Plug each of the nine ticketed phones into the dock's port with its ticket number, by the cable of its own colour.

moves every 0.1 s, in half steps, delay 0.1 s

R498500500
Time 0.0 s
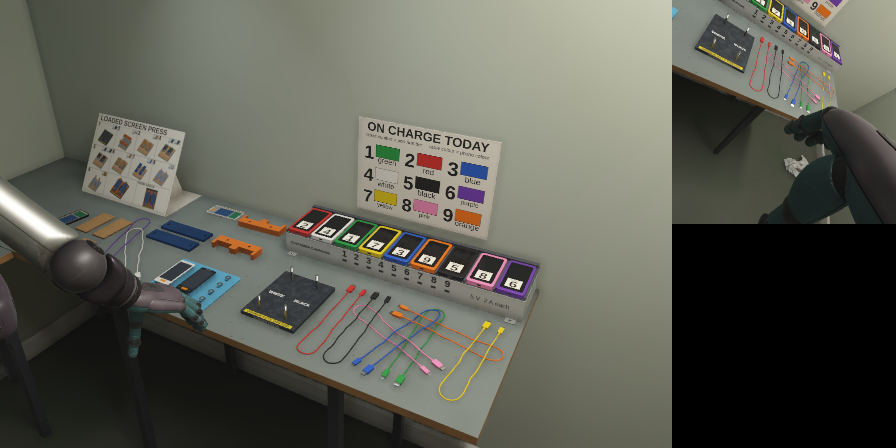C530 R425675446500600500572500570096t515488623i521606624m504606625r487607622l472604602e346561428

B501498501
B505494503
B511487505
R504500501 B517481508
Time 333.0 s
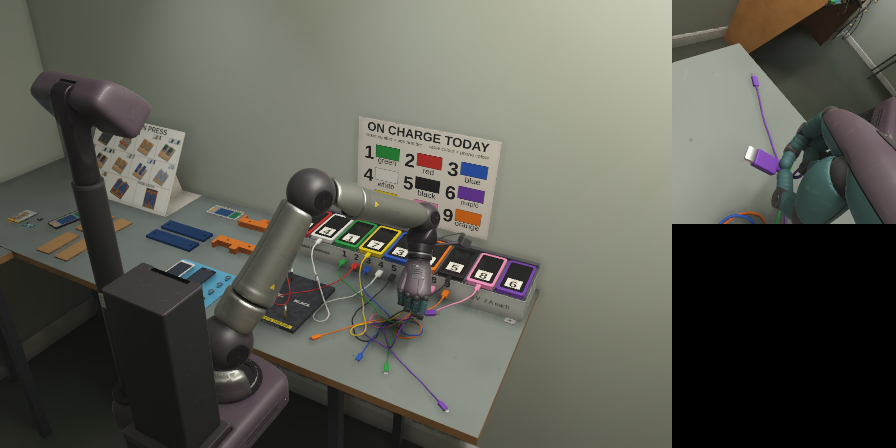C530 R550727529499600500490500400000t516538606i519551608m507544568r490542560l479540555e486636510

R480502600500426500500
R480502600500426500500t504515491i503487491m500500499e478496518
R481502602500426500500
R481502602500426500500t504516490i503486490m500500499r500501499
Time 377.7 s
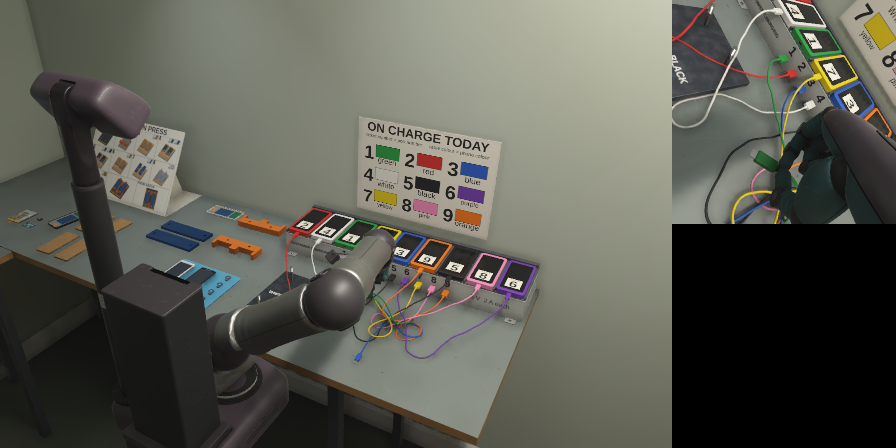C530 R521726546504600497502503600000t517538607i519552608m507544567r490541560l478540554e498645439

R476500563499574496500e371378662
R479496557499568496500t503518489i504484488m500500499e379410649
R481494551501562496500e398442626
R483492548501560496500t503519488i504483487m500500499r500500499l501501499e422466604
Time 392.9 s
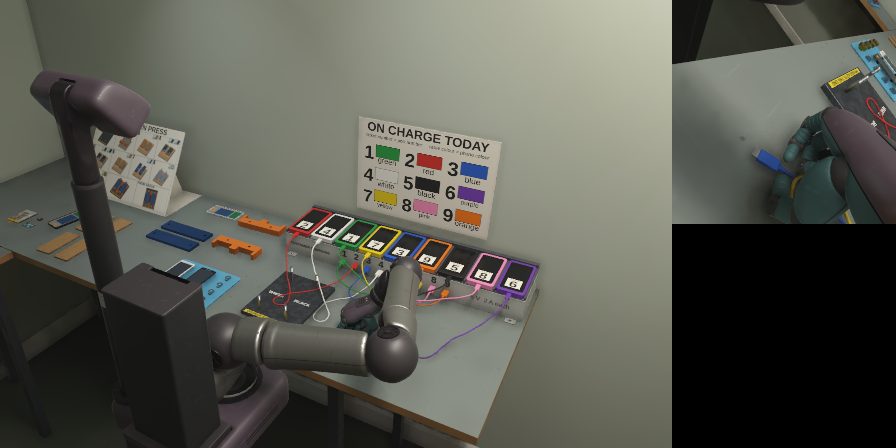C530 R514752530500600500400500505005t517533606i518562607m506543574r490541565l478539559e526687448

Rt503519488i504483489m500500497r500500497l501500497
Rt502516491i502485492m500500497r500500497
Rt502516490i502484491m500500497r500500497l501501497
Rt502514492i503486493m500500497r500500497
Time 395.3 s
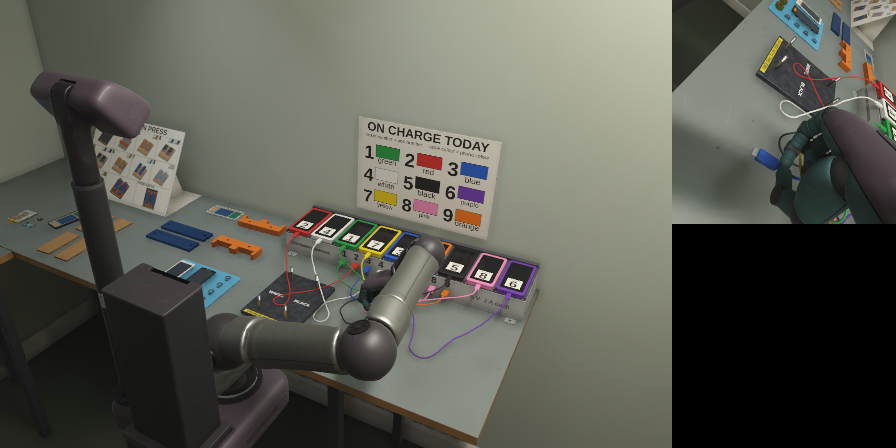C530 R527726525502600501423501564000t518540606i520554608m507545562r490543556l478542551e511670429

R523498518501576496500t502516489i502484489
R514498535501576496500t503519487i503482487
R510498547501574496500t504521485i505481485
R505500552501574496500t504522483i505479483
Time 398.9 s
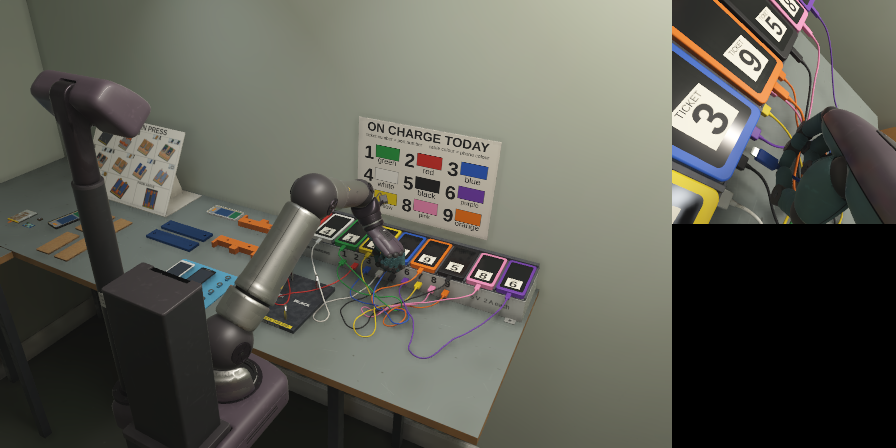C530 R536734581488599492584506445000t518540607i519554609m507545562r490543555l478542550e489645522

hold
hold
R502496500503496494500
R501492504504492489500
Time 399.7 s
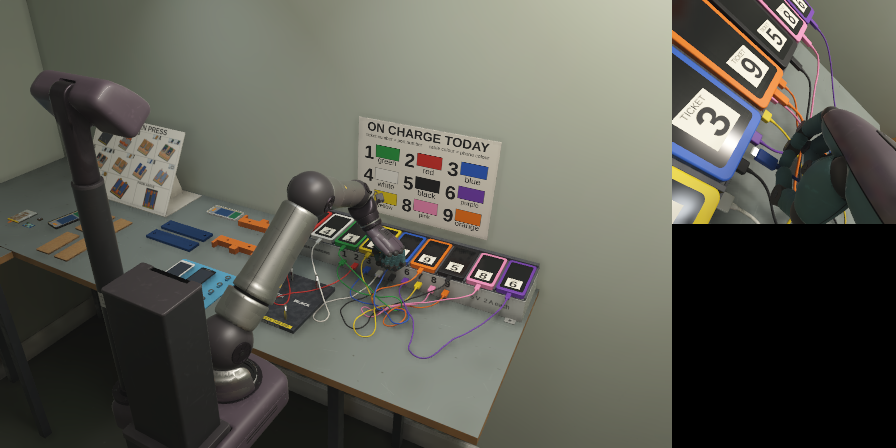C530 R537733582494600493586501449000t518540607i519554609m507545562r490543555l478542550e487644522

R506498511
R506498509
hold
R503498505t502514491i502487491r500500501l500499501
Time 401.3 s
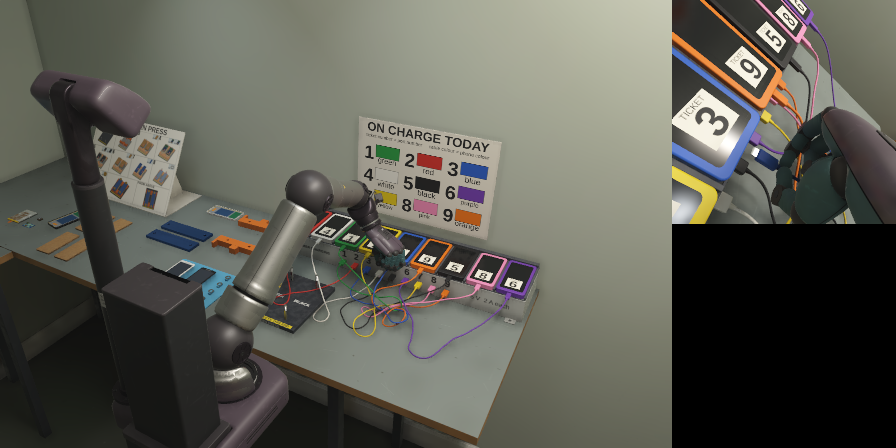C530 R537733582495600493586501449000t517540607i519554609m507545562r490544555l477542550e487643521

Rr500500501l501500500
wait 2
R502500502497498493500
R501500506496498487500
R502500511496498487500
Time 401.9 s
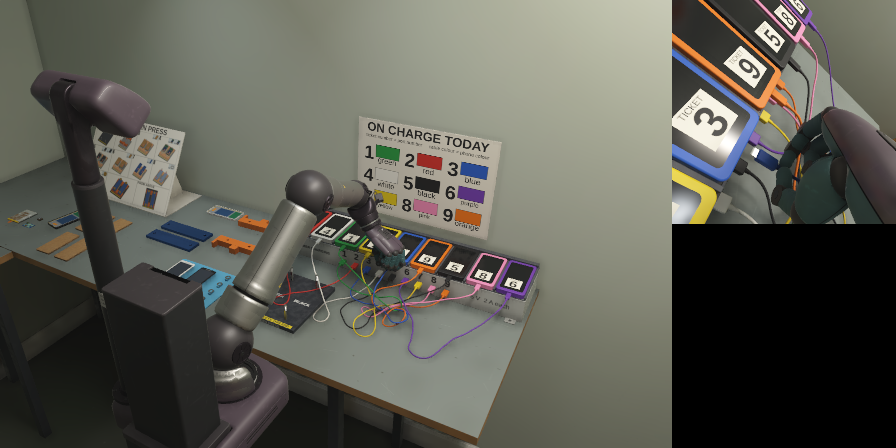C530 R537733582496600492586499450000t517540607i519554609m507545562r490544556l478542550e486643522

R504500513
R508500514
R506498511
R505498507
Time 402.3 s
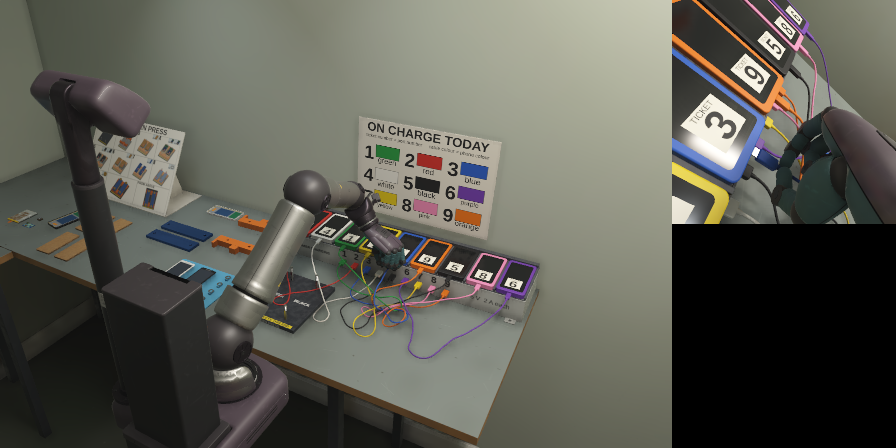C530 R538733584501600491586494450000t517540607i519554609m507545562r490544556l478542550e485645525

R503498505t502514490i503486490m500500501r500499500l500500501
Rt503517489i504484489
Rt504519487i504482487
Rt504521485i505480485
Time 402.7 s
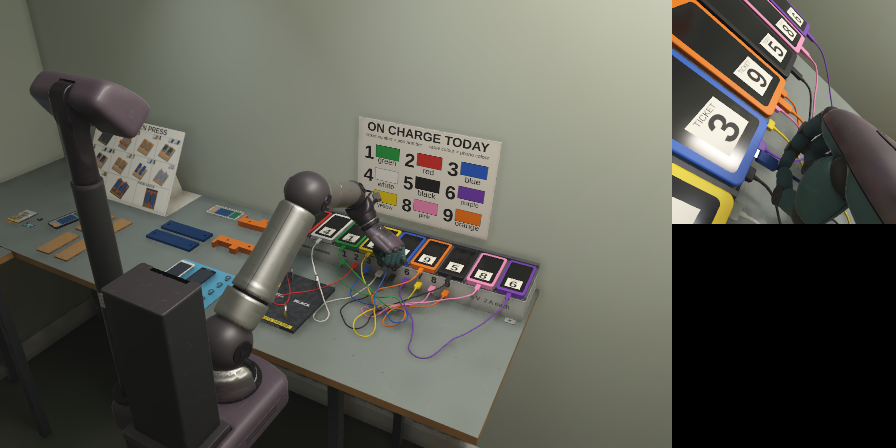C530 R538733584501600491586494450000t517540607i519554609m507545562r490543556l478542551e486645525

Rt504523483i505478483
R501498504t505524482i506478481
R505498507i506477481
R506498511
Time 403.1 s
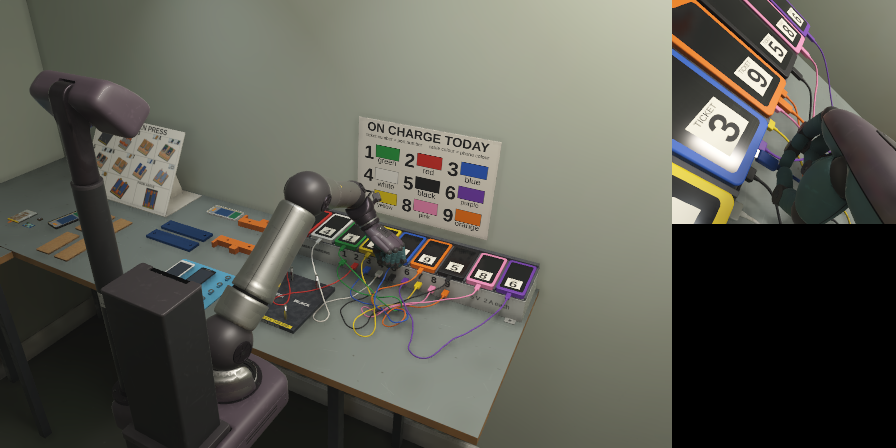C530 R538733585501600491586494450000t517541608i519554610m507545562r490543556l478542551e486645525

R507498516
R506498513
hold
R503496507
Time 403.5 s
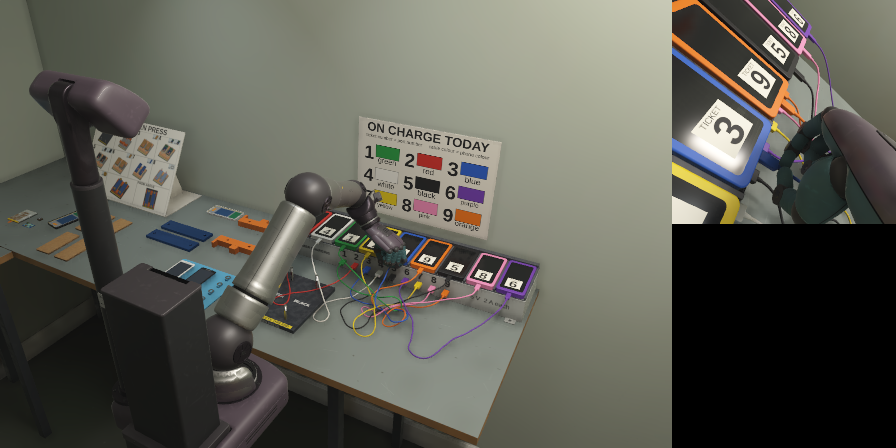C530 R539733586501600491586494450000t516541608i519554610m507545562r490543556l478542551e486646526

R502498502
R502498500
hold
R502498500
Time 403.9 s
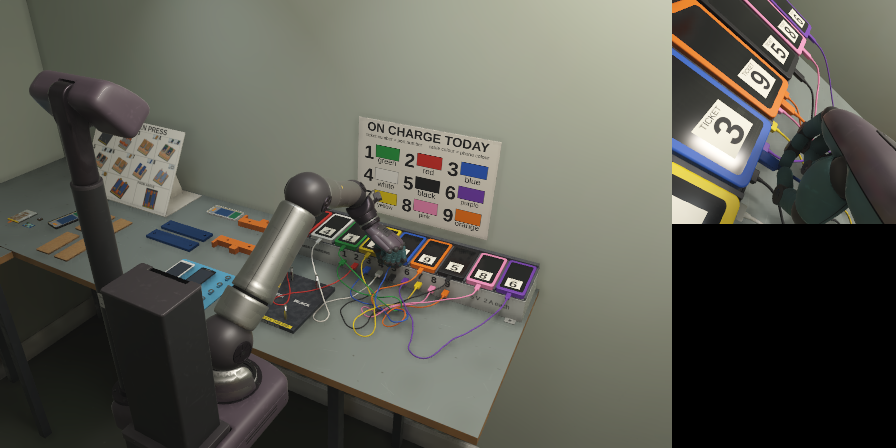C530 R539733586501600491586494450000t516541608i519554610m507545562r490543556l478542551e486646526

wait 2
Rt505521484i505479483m500500501r499500501l501499501
Rt503510492i503489491m500499505r500498503l500500502
Rt501497497i500503496m500499508r500497506l501497505
R502498500t501491499i499508498m500499509r500498508l500498504
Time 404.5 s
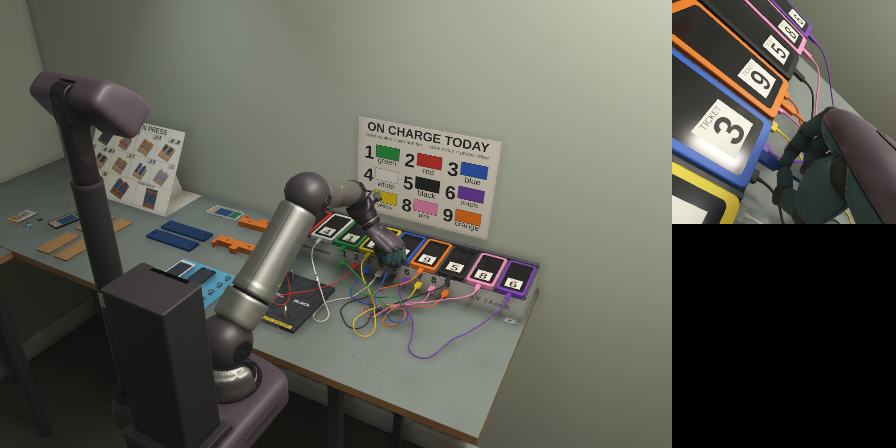C530 R539733586501600491586494450000t516540606i519555608m507544567r490541559l478541553e486646526

Rt502490500i499508499
Rt501491501i499506501m500499503l500500502
Rt501497501i500502501m499500502r500500502
Rt500501500i500500501l501500502
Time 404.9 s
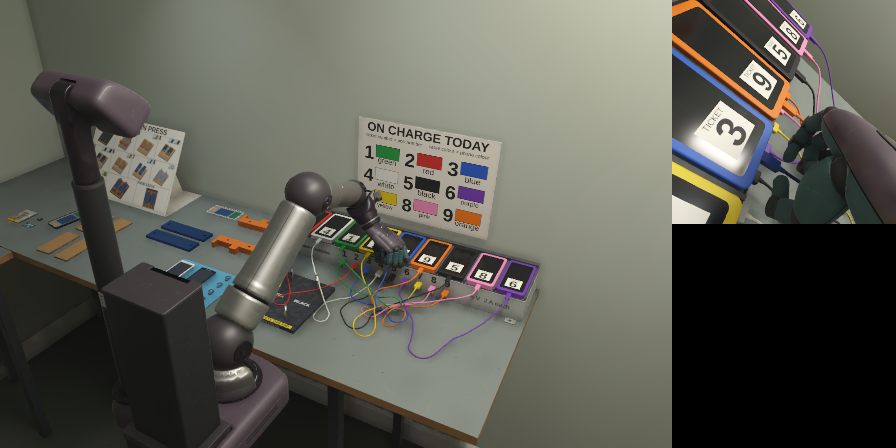C530 R539733586501600491587495450008t518530606i518562607m507543573r490540565l478540557e486646526

Ri500499500l501500502
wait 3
R499492496506498501500
R497478493514496503500e504476468
R490462478518496501500
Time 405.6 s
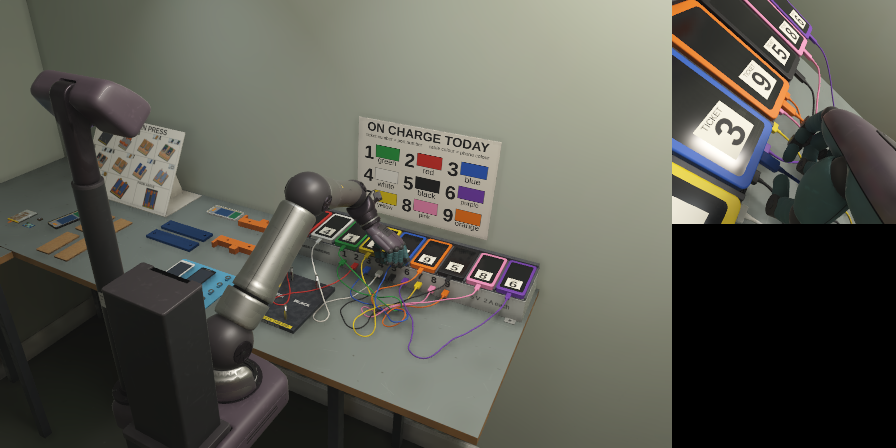C530 R539733586501600492587495451006t518532606i518562608m506543574r490540566l479540559e486644524

R476450453
R462442428508498501500
R451436412
R447432401
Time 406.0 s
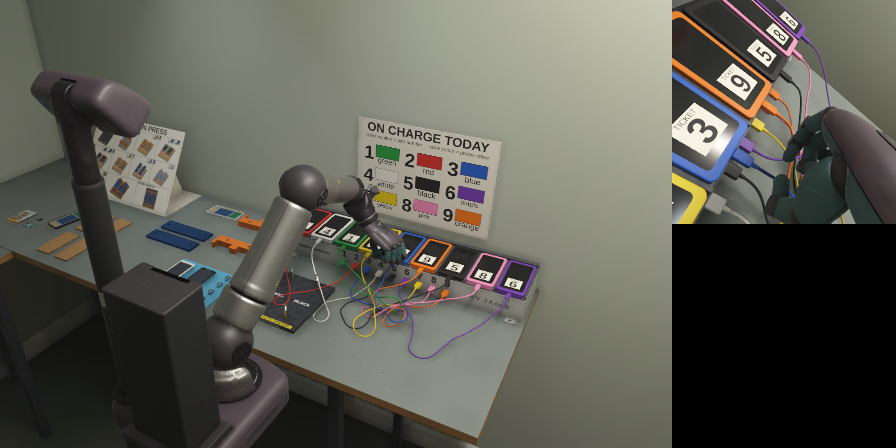C530 R536726580501600500588499452006t518532606i518562608m506543574r490540566l479540559e483636515

R444432396
R444432394e428442404
R444432394
R448438403
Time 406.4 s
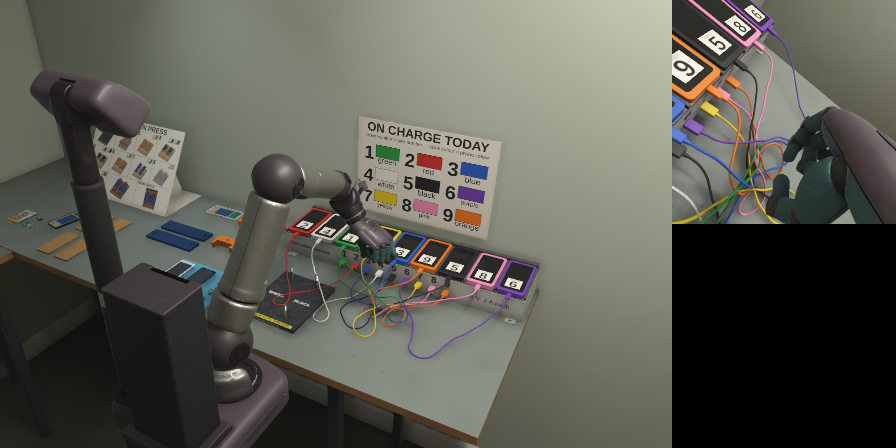C530 R526714563500600501588500452006t518532606i518562608m506543574r490540566l479540559e471624499

R456448419
R470464444
R483480469
R494492487
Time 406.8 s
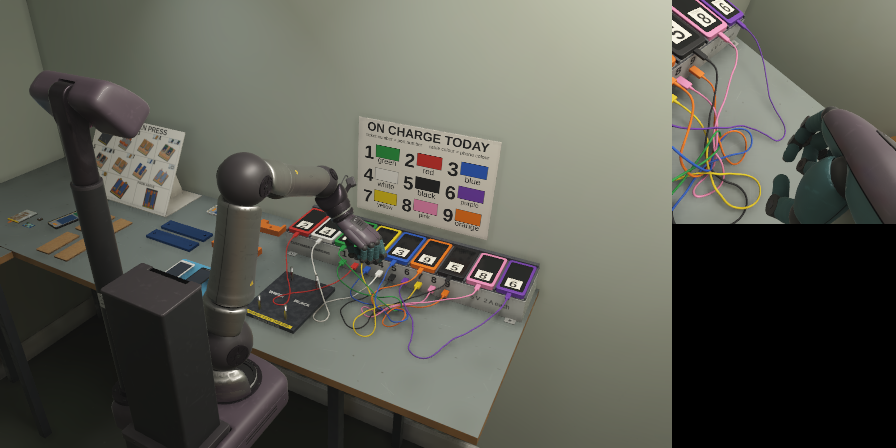C530 R518705548500600501588500452006t518532606i518562608m506543574r490540566l479540559e457618485

hold
hold
hold
R500498498
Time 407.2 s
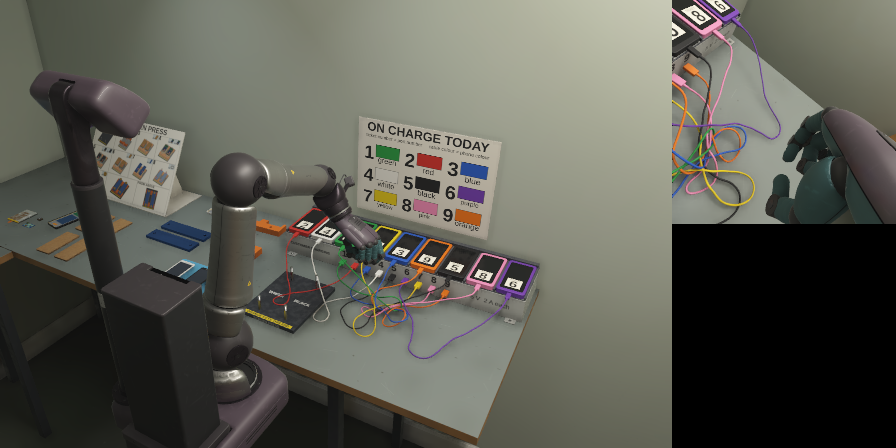C530 R518704548500600500588500452006t518532606i518562608m506543574r490540566l479540559e457618485

hold
hold
hold
hold
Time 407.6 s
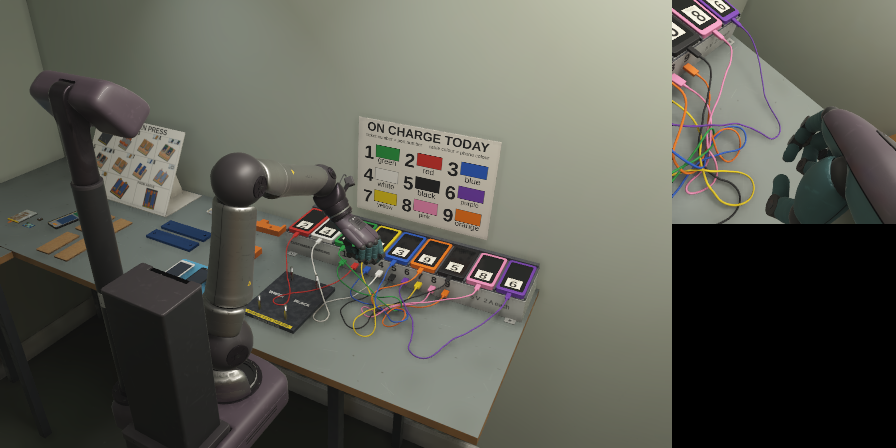C530 R518704548500600500588500452006t518532606i518562608m506543574r490540566l479540559e457618485

hold
hold
hold
hold
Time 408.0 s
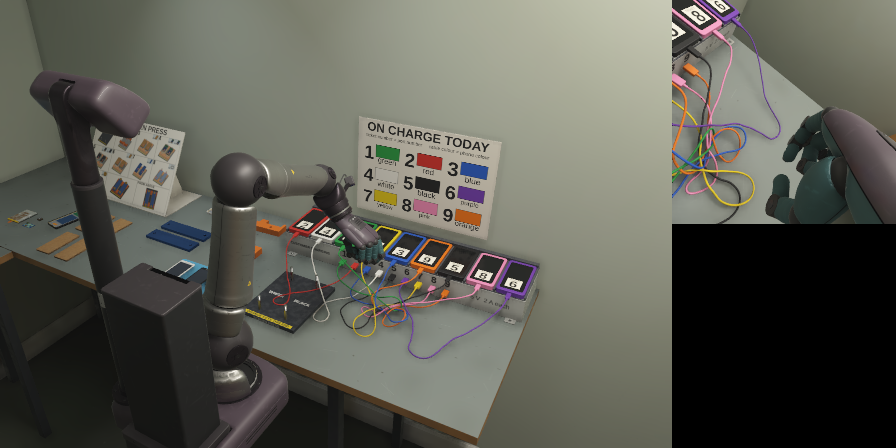C530 R518704548500600500588500452006t518532606i518562608m506543574r490540566l479540559e457618485

done
